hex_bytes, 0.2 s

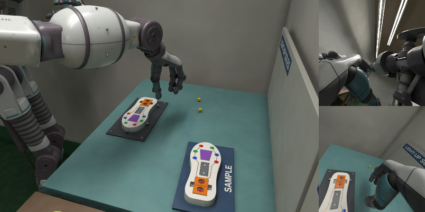R 30 401 846, 0 100 1, 74 -1 67, 50, tips 21 23 153, 34 93 155, 9 94 154. L -437 180 1163, -78 0 -63, -52 57 64, 119, tips 21 13 152, 30 -130 154, 6 -130 154. Base. Camera 525, 1 48 88, 100 -1 0

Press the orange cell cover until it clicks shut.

7F38037F280080080093E800800800800800800800800800800800800800800800000800800800800800800800800800800800800
